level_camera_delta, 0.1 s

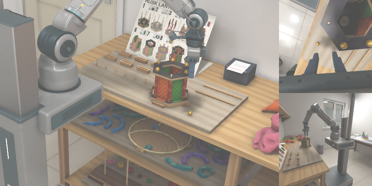R 247 835 1645, 0 100 0, 11 0 99, 34. Base. Camera 1027, 2 50 87, 100 -5 0

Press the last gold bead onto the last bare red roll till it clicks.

R506533473500489500500 B500500500
